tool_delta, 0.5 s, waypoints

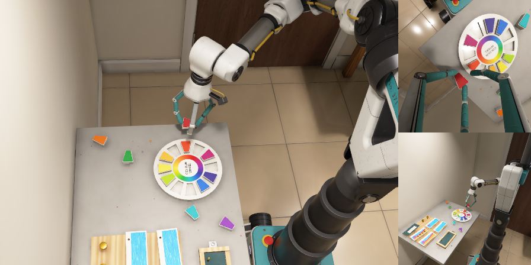R 75 1176 771, -9 99 -13, -89 -14 -44, 40, tips 0 -29 199, 20 11 198, -24 14 199. Base. Camera 1251, 8 84 53, 100 -9 0

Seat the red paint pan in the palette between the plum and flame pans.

R522502499473481589485t500504499i500500500m504494498 B500500500
